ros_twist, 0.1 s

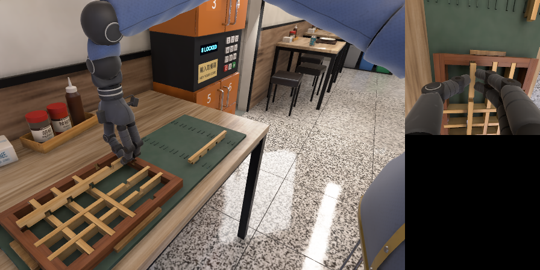R 780 -67 78, -8 1 -100, -98 15 8, 6, tips 0 -15 176, 15 13 178, -15 13 177. Base. Camera 344 367 489, 34 -79 -50, -91 -42 4

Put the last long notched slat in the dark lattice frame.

twist: {linear: {x: -0.002, y: -0.009, z: -0.027}, angular: {x: 0.00, y: 0.00, z: 0.00}}
gripper: {position: 0.000}
thumb: {thumb_x: 0.000, thumb_y: 0.000, thumb_z: 0.000}
index: {index_x: 0.000, index_y: 0.000, index_z: 0.000}
middle: {middle_x: 0.000, middle_y: 0.000, middle_z: 0.000}
cmd_vel: {linear: {x: 0.000, y: 0.000}, angular: {z: 0.00}}
